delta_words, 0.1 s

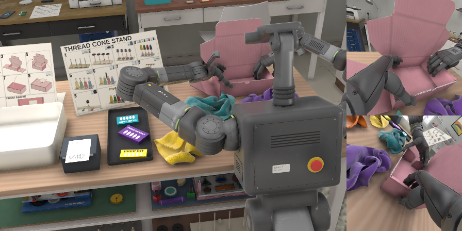R 366 824 1483, -13 99 -2, -98 -13 -14, 35, tips 15 26 123, 21 74 125, 5 77 125, -13 74 121, -27 74 110. L 191 786 1451, 75 64 17, 13 11 -99, 96, tips 16 19 119, 21 -112 121, 4 -113 121, -8 -110 120, -29 -108 100. Base. Camera 856, -3 56 83, 100 5 0

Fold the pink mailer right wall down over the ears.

R right 3 down 5 away 2 tipaway 0 close 5t500503500i500497500m500499500r500500500l500498500 L down 6 away 1 tipnear 1 tipright 1t499498500i500500500m500499499r496503501l501501501 B500500500
